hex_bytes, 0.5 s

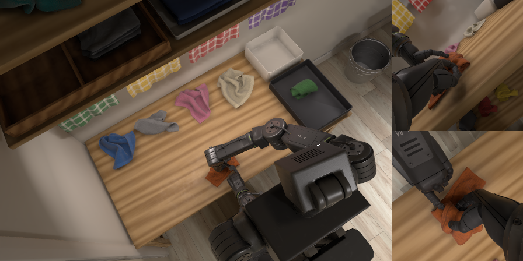R 7 1440 400, 55 69 47, -52 72 -45, 27, tips 13 19 104, 17 59 105, 4 59 106, -10 59 102, -23 60 92. L 45 1483 333, -14 93 34, 36 37 -85, 0, tips 28 -66 80, 24 -92 102, 5 -33 54, -8 -31 50, -18 -31 46. Base. Camera 2288, -9 93 36, 100 10 0

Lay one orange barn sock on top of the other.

7F77D57706207F081267B7FE77780180088380080088E7F38008898017FF871800800800800800800800FFF800800800800800800800800800800800800800800800800800800
